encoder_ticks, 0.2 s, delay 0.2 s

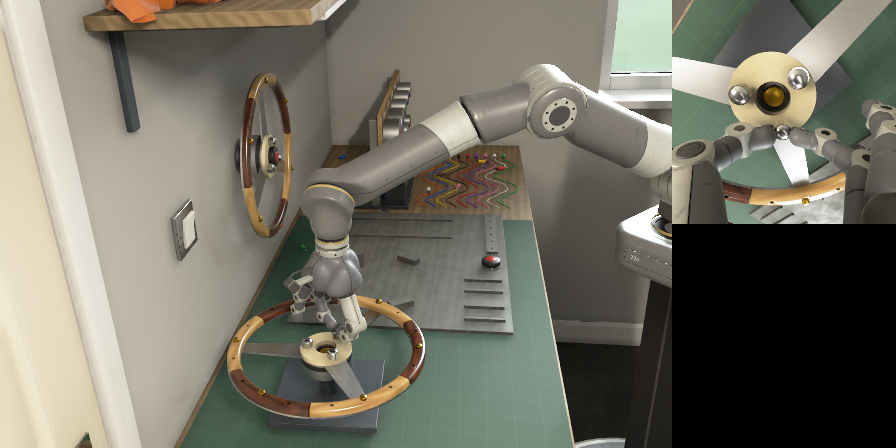R joints 17 54 -14 63 -10 75 41, 703 -293 131, 0 -3 -100, -3 -100 3, 13, tips 0 -20 158, 30 96 176, 0 16 160, -30 95 176. Torso joints 810. Base. Camera 1310 634 879, -50 -75 -43, -81 58 -6
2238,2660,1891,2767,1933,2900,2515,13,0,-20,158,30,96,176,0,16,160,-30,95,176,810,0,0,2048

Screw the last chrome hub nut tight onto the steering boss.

2174,2692,1757,2744,2031,2953,3009,0,0,-15,155,30,95,176,0,8,156,-30,94,177,810,0,0,2048
